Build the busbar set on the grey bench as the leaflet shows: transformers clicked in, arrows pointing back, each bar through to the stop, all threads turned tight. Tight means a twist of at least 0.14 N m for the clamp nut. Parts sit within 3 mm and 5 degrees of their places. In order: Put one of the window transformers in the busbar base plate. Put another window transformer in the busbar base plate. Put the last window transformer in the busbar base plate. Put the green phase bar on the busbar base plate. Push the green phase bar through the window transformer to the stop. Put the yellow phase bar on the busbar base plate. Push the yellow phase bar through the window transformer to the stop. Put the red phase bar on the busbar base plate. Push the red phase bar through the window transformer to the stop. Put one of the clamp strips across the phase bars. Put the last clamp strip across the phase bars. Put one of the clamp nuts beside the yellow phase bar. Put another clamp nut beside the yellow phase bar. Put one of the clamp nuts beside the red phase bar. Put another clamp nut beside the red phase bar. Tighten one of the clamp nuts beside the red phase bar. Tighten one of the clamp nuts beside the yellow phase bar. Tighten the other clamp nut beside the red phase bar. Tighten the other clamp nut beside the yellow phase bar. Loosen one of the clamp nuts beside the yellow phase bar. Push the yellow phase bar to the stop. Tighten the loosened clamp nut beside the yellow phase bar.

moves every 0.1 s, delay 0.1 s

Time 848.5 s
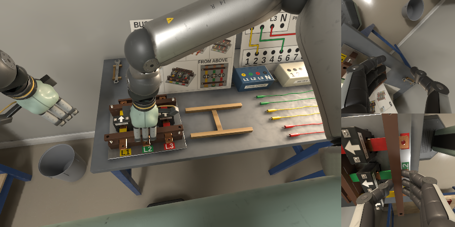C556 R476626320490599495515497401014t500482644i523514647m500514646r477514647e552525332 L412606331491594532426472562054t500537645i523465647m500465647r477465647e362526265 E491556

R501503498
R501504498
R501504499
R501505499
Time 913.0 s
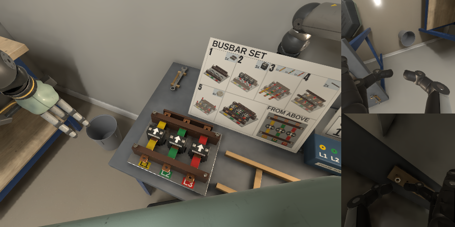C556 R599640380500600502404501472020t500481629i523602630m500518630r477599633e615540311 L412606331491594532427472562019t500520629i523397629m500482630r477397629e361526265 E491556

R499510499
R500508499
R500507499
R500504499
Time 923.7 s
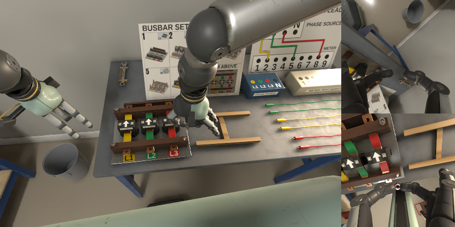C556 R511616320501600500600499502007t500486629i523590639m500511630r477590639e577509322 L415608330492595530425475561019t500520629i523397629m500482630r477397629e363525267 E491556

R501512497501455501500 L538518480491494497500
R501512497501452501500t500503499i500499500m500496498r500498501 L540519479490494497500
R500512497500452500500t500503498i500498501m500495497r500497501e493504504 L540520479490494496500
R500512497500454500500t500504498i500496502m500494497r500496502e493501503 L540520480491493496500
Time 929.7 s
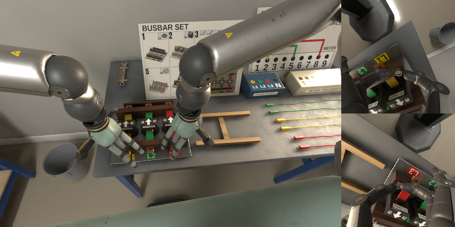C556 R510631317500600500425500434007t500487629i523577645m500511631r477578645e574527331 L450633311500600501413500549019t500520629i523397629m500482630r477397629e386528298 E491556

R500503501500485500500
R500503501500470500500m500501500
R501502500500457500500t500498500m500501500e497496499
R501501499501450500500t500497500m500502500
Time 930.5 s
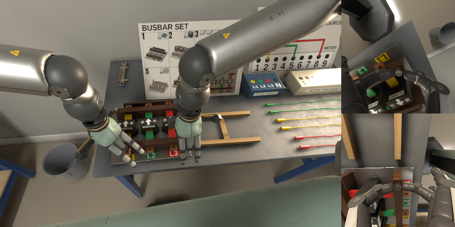C556 R510632317500600500525500403017t500482629i523577645m500516631r477578645e573525330 L450633311500600501413500549019t500520629i523397629m500482630r477397629e386528297 E491556

R500499499501446500500i500517491m500499500r500514492
R500499499500447500500i500516490r500514492e497494499
R501500500500447500500t500501500i500513491r500514491
R500499500500446501500i500509493r500511492
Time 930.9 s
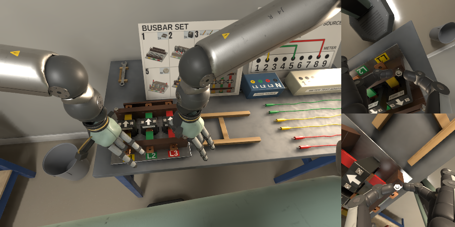C556 R510632317501600500592499460016t500482629i523596634m500516631r477595635e572522329 L450633311500600501413500549019t500520629i523397629m500482630r477397629e386528298 E491556

R500499499501447501500i500506495e498494498
R501499499501447500500r500503497
R500500499501447500500r500504497
R500500500500447500500i500502498e497494498
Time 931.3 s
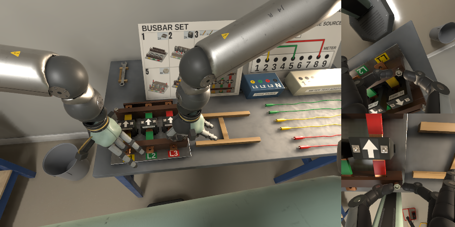C556 R510632317500600500596500529015t500483629i523601631m500516631r477600632e571520329 L450633311500600501413500549019t500520629i523397629m500482630r477397629e386528298 E491556

R501499499500447500500r500502498
R500499499500447501500
R500499499500451501500e497494498
R500499500501469500500i500503497
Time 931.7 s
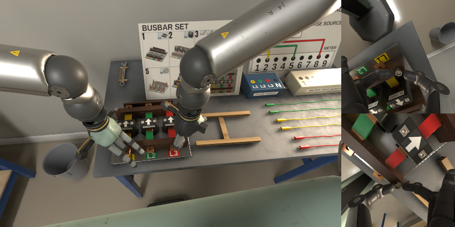C556 R510632317500600500547500588015t500483629i523601631m500516631r477602629e570517328 L450633311500600501413500549019t500520629i523397629m500482630r477397629e386528298 E491556

hold
R500500499500498500500
hold
hold
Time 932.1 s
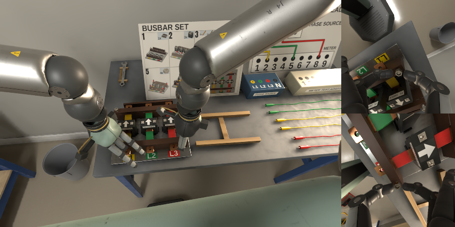C556 R510632318500600500529500596015t500483629i523601631m500516631r477602629e569516328 L450633311500600501413500549019t500520629i523397629m500482630r477397629e386528298 E491556

R501499499500501500500t500502500i500502498m500498500 L501499500500501500500t500498500m500502500
R501499499500502500500t500501500m500494500 L501499500500502500500t500495500m500505500
R500499499500503500500t500499500 L501499500500503500500
R500500499500505500500t500499500m500494500 L500499499500505500500t500496500m500505500
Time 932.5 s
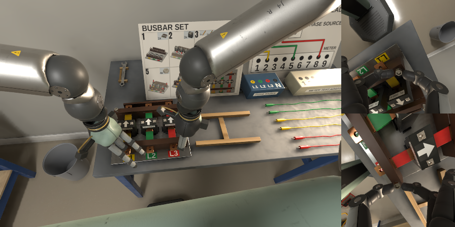C556 R510632317500600500531500595012t500483629i523600632m500513631r477602629e569516328 L450633312500600501414500550014t500517629i523397629m500485631r477397629e386528298 E491556

R500500499500510500500t500501499m500498498 L500499499500509500500t500497500m500505500
R500499498500516500500t500505498i500500499m500494496r500497503 L501500499500516500500t500502500m500505500
R501499498500529500500t500507496i500497502m500490493r500494505 L501500499500529500500t500500499i500501501m500503498r500501501
R501500498500542500500t500507496i500495504m500489493r500494505 L500500499500542500500t500496497i500505504m500507495r500505504e500494499
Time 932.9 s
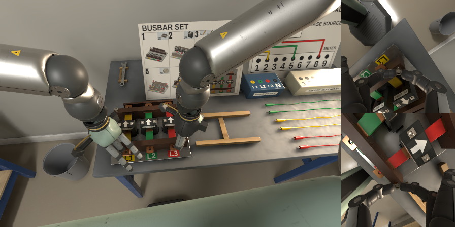C556 R510632317500600500549500587009t500484628i523598633m500511630r477601631e569516328 L450633312500600500425500566009t500516629i523397629m500489631r477397629e386528298 E491556

R501500499500552500500t500507497i500495504m500488493r500494505 L499500499500552500500t500492496i500506505m500511493r500506505
R500500499500557500500i500497502r500494505e503506502 L499499499500557500500i500506505m500512492r500506505
R500500499500559500500i500498502r500493505 L499499499500558500500t500492496i500506505m500513492r500506505
R500500499499559500500i500498501 L499499500500558500500i500506505r500506505e501493499
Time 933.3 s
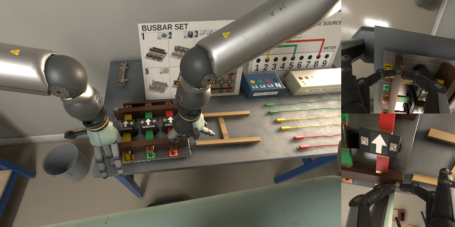C556 R510632317500600500599500516007t500485628i523591639m500510630r477592638e571520329 L450633312501600500504500600008t500515628i523404635m500488631r477404635e386525297 E491556

R500500500499560500500i500498501 L499499500500559500500i500507505m500514492r500507505
R500500500500559499500r500496502e501506503 L499499500500559500500i500507504r500507504
R500500500500560499500r500495503 L500500501500560500500i500506504r500506504
R500500500500560499500e501506502 L500500501500559500500i500506503r500506504e504493501
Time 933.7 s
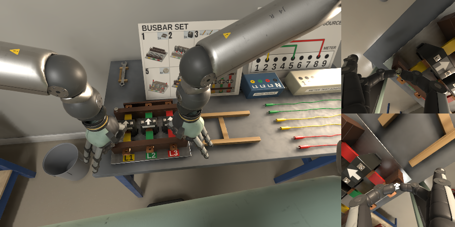C556 R510632317500600500582500443007t500485628i523585643m500510630r477587641e572522330 L450633312501600500573500569008t500514628i523412640m500488631r477412640e387523297 E491556

R500500500499560500500t500506496r500495503 L500500501500559500500t500493497i500506503m500514491r500506503
R501500500499559500500e503506501 L501500500500558500500i500504502r500503501e505493501
R501500501500559500500 L501500500500559500500t500494497i500504502r500501500
R501500500500555499500 L501500500499555500500i500504502r500503501
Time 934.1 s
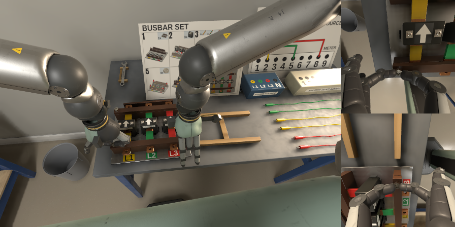C556 R509632317500600500496500400007t500485628i523584643m500510630r477582644e573525331 L450633312500600500597500477007t500514628i523418643m500489631r477417643e390520297 E491556

R501500500500535500500 L501500500499535500500
R502500500500512500500 L501500500500512500500r500504502e502497500
R502500500500502500500
hold
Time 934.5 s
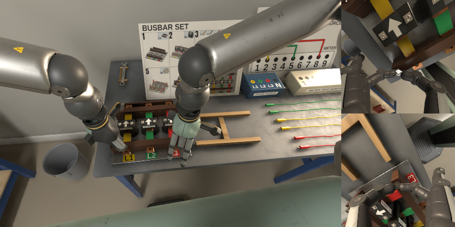C556 R509632317500600500465500406007t500485628i523584643m500510630r477582644e574527331 L449632312500600499585500448007t500514628i523421645m500489631r477421645e390518297 E491556

R501500499
L502500500500500500500
hold
hold
R501499499500500500500
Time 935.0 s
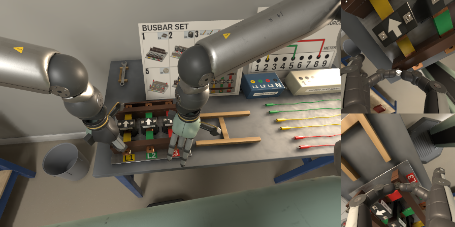C556 R509632317500600500465500406007t500485628i523584643m500510630r477582644e574527331 L449632312500600499585500448007t500514628i523421645m500489631r477422645e391518297 E491556

hold
Rt500508496m500487493
hold
Li500501500
R501500500500499500500t500504498i500502499m500494497 L502500500500499500500t500497499m500507496
R502501500500498500500t500500499i500501500m500500499 L501500500500497500500t500501500i500499500m500501500
R502501500500494500500t500499500m500501500 L501500500501493500500i500499500m500499500
R502501500500489500500 L501501500501488500500t500501500
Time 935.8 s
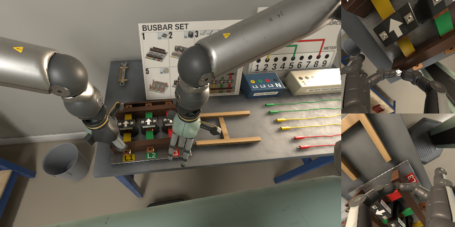C556 R509632317500600500467500406008t500485628i523585643m500511630r477582644e574527331 L449632312500600499587500450008t500514628i523421645m500489631r477422645e390518297 E491556

R502501500500477500500t500498500i500499500m500501500 L501501499500477500500t500501500m500499500
R501500499500462500500t500497500i500502499m500502500r500503499 L501500499500463500500t500502500m500498500
R501500499501451501500t500497500i500504498m500504500r500504498e499494499 L501499499500451500500t500503500m500497500e497505500
R501500499501445501500t500498500 L500499498500444500500
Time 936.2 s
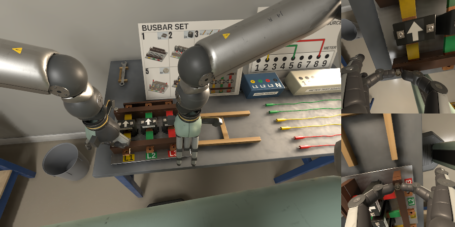C556 R510632317501600500510500400012t500483628i523586642m500513630r477584643e573526331 L449633312500600500600500491012t500516628i523421645m500486631r477422645e389520297 E491556

R501499499501441500500 L501499498500441500500t500501500
R500499499500440500500t500500501i500507495r500507495e497494498 L501500498500440500500i500499499r500498499e498506501
R499499500500440500500i500509493r500511492 L500500499500440501500i500488493r500487493
R500499500500440501500i500507495r500512491 L500499499500440501500t500500501i500486492r500486492
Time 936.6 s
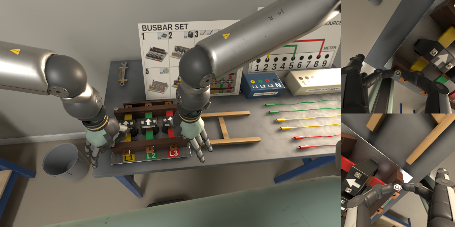C556 R510632317501600500582500443016t500482628i523590640m500516631r477589640e572523330 L450633312501600500571500571015t500517628i523420644m500484631r477421645e387522297 E491556

R501500499500440501500i500511491r500510492e497493497 L501499499501440500500i500484490r500486492
R501500499501440500500r500507494 L501499499501441500500i500487491r500487491
R500499499501440500500i500507494 L501499499500440500500i500491493r500490492e499504501
R500499499500441501500i500506494 L500500499500440500500i500495495
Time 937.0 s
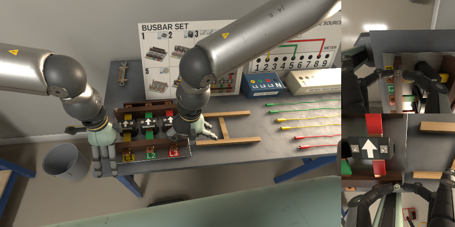C556 R510632317500600500595500530016t500482629i523597634m500516631r477601631e571520329 L450633312501600500489500599015t500518629i523402633m500484631r477402634e386525297 E491556

R500499500500440501500i500504496r500501499 L501500500500440501500i500497497
R500499500501440500500r500501499e496493498 L501499499500440501500r500498498e501505502
R500499500501456500500 L501499499500456500500
R500499499500480500500i500507494 L501499499501480500500
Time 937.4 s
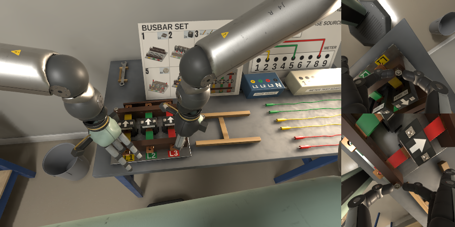C556 R510632317500600500539500592016t500482629i523598634m500516631r477602629e570517328 L450632312500600500417500555015t500518629i523398629m500484631r477398630e386527298 E491556

R500500499500495500500
R501500499i500504496 L500499499500500500500
hold
Lm500501500
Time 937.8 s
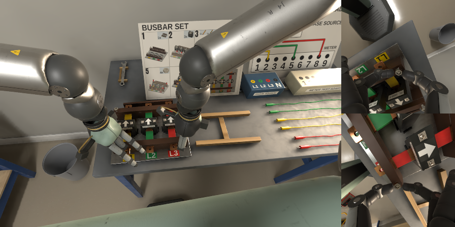C556 R510632317500600500530500595016t500482629i523602629m500516631r477602629e569517328 L450632312500600501412500547015t500518629i523398629m500484631r477398629e386528298 E491556

R500499499500501500500t500504500m500496500 L501500499500501500500t500496500m500504500
R500499499500502500500t500505500m500495500 Lt500495500m500505500
R500499499500503500500t500505500m500495500 L500499499500502500500m500505500
R500499499500504500500t500499500m500495500 L500499499500504500500t500501500m500505500
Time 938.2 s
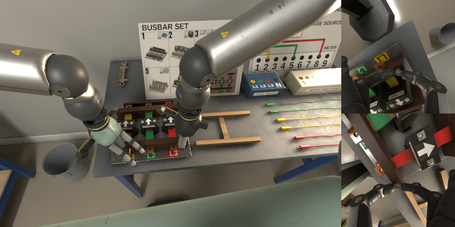C556 R510632317500600500532500595010t500485629i523602629m500513631r477602629e570517328 L450633312500600501412500548010t500515629i523398629m500488631r477398629e386528298 E491556

R501500499500507500500t500500499m500499499 L501500499500508500500t500499499i500501501m500504497r500501501
R501500499500512500500t500503497i500498502m500495496r500498502 L500500499500512500500t500496497i500504504m500509494r500504504
R500500499500524500500t500507496i500495504m500490494r500495504 L500500499500523500500t500492495i500506505m500512491r500506505
R500499499500537500500t500508496i500494505m500489494r500494505e502503501 L500499499500537500500i500506505m500512493r500506505e502495500
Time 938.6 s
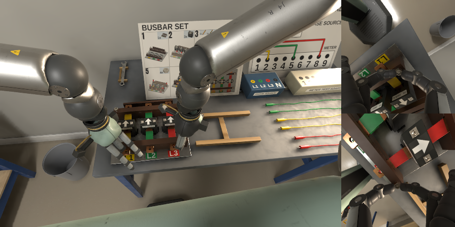C556 R510632317500600500546500589008t500485628i523601630m500511630r477602630e570517328 L450633312500600500421500561008t500515628i523399631m500489630r477399631e386528298 E491556

R500499499500548500500t500507496i500494505r500494505 L500499499500549500500t500492496i500506505m500513493r500506505
R500500499500555500500t500508496i500494505m500488494r500494505 L499499499500555500500i500506505r500506505
R500500499500559500500i500493505m500488493r500493505e503507502 L499499499500559500500i500507505r500507505e502494500
R500500499500559500500i500493504r500493504 L499500500500559500500m500513492
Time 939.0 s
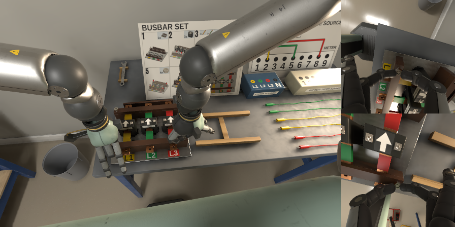C556 R510632317500600500594500535007t500486629i523594636m500511630r477594636e571520329 L450633312500600500483500598007t500514628i523407637m500489631r477407637e386526297 E491556

R500500499500560500500i500493504r500493504 L499500500500560500500e503494500
R500500500499559500500i500493504r500493504 L500500500500559500500i500503502r500504502
R501500500499559500500i500493504r500493504e502506501 L500500500500559500500i500504502r500504502e503494500
R501500500499560499500i500493504r500493504 L500500500500559500500r500504502
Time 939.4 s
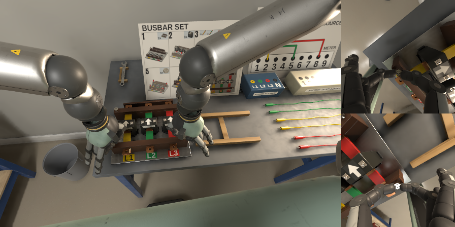C556 R510632317500600500586500449007t500486629i523586641m500511630r477586641e572523330 L450633312501600500566500575007t500514628i523412641m500489631r477413641e387523298 E491556

R501500500500559499500i500494503r500494503 L500500501500559500500r500505502
R501500500500560500500e502506502 L500500501499560500500i500504502r500505502e504493500
R501500500500559500500 L501500501500560500500i500504502r500505502
R501500500499558500500 L501500501500559500500i500504502r500504502
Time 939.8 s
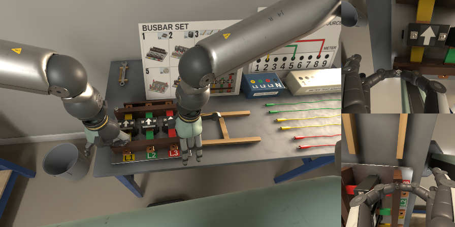C556 R510632317500600500515500401007t500486629i523579644m500511630r477579644e573525331 L450633312500600499600500496007t500514628i523417643m500489631r477419643e389521297 E491556

R502500499499544500500 L501499501500544500500e503494500
R502500499500521500500 L501499501500520500500i500503501
hold
hold
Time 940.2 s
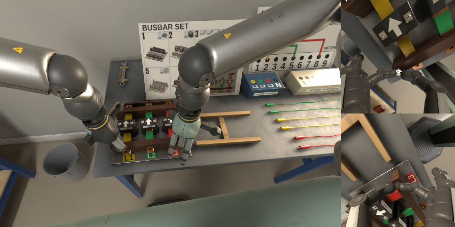C556 R509632317500600500464500407007t500486629i523579644m500511630r477579644e574528331 L449633312500600499585500448007t500514628i523421645m500489631r477422645e390518297 E491556

R502500499500498500500t500506497m500491495 L502500500500498500500t500495497i500501500m500510494
R502501499500496500500t500502499m500497499 L501500500500496500500t500499499i500499500m500503498
R502501499500492500500t500499500m500501500 L501500500500491500500t500501500m500499500
R502501499500485500500e498496499 L502500500500484500500
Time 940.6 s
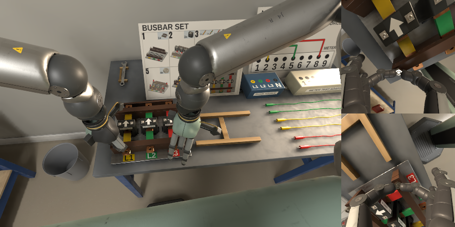C556 R509632317500600500468500405007t500486629i523579645m500511630r477579644e574528331 L449633312500600499587500451008t500514628i523421645m500489631r477422645e390518297 E491556

R502500499500470500500t500498500m500501500 L501500500501471500500t500501500m500499500
R502500499500457500500t500498500m500501500 L500500499501458500500t500502500m500499500
R501500499500451500500t500496500m500503500 L500500498500448500500t500504500m500498500e497505500
R500500499501449500500 L501500498500442500500m500497499
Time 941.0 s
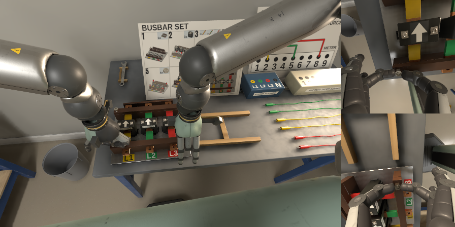C556 R510632317500600500516500401011t500484629i523579645m500513630r477579644e574526330 L449633312501600500600499499012t500516628i523420645m500486631r477422645e389520297 E491556

R500499499501449500500t500497500e497494499 L501499499500441500500
R501499499500449500500t500500501i500511494r500511494 L501499499500441500500t500499500m500499500
R500499499500448500500t500501500i500514492r500514492e499493499 L500499499500440501500t500499500i500489494r500488494
R500500499500449501500t500501500i500514492r500514492 L501500499500440501500i500486492r500486492
